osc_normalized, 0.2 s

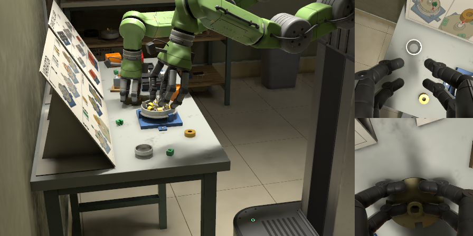R 625 -56 1, 8 -2 -100, -25 -97 0, 15, tips 18 -17 130, 18 14 129, -18 20 129, -18 -18 129. L 571 310 142, 32 11 -94, 33 -95 1, 30, tips 18 23 147, 18 -23 147, -18 -24 147, -18 23 147. Base. Camera 748 1464 605, -17 -90 -40, -98 19 -1

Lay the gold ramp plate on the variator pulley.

[0.001, -0.001, -0.002, 0.000, 0.000, 0.000, 1.00, 0.000, 0.045, -0.030, 0.000, -0.063, -0.042, 0.000, -0.065, -0.044, 0.000, 0.067, -0.045, 0.000, 0.000, 0.000, 0.000, 0.000, 0.000, 0.52, 0.000, 0.000, 0.000, 0.000, 0.000, 0.000, 0.000, 0.000, 0.000, 0.000, 0.000, 0.000, 0.000, 0.000, 0.000]
